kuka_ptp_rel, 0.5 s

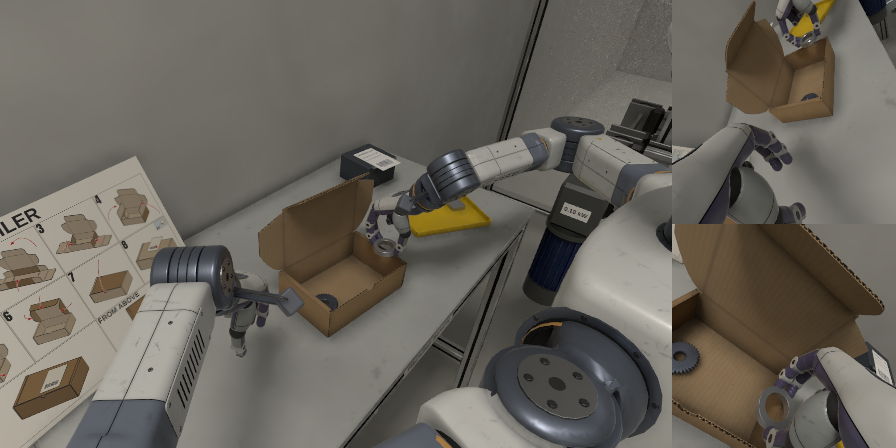R joints 82 41 -88 124 47 -85 82, 501 -97 108, -1 0 -100, 100 4 -1, 39, tips 15 18 124, 24 73 126, 7 71 125, -10 43 56, -22 42 51. L joints 89 80 -90 123 97 -53 -13, 449 262 137, 1 0 -100, -60 80 0, 44, tips 15 -17 124, 24 -76 125, 7 -76 125, -10 -40 66, -22 -40 59. Torso joints 686. Base. Camera 32 507 675, 59 -57 -57, -66 -75 7

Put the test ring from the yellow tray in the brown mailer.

R: PTP_REL {A1 -0.23, A2 -13.18, A3 -0.86, A4 -7.70, A5 -1.17, A6 -3.30, A7 4.42}
R: GRIP(23.9)
L: PTP_REL {A1 0.07, A2 -0.09, A3 0.03, A4 0.13, A5 -0.15, A6 -0.08, A7 0.28}
